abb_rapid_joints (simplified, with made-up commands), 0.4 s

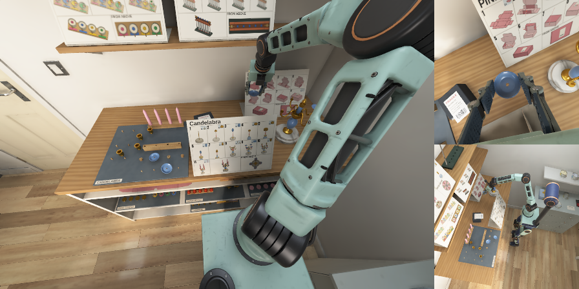R joints 46 30 45 96 -37 40 28, 634 -139 288, 43 -12 -90, -23 -97 2, 53. Torso joints 437. Base. Head -7 53. Camera -6 127 715, 60 -7 -80, -11 -99 0
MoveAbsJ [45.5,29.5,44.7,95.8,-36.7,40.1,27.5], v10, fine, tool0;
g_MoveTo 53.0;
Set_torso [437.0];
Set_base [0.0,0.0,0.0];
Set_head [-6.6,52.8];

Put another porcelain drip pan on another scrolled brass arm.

MoveAbsJ [49.2,35.8,41.8,86.9,-38.2,42.7,25.3], v300, fine, tool0;
g_MoveTo 43.9;
